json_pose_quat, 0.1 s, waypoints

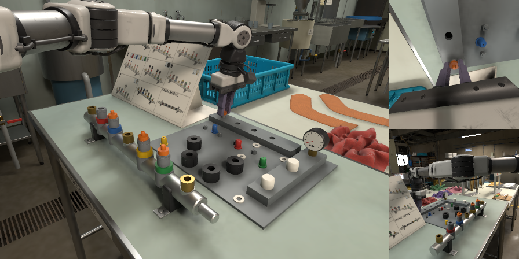R 899 62 46, 0 10 -100, -99 13 2, 20. Base. Camera 262 -335 351, 70 56 -45, 63 -78 1
{"arm": {"position": [0.899, 0.062, 0.046], "rotation": [0.031, -0.658, 0.752, 0.039], "gripper": 0.020}, "base": [0.000, 0.000, 0.000]}

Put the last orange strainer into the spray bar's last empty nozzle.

{"arm": {"position": [0.899, 0.062, 0.052], "gripper": 0.013}}
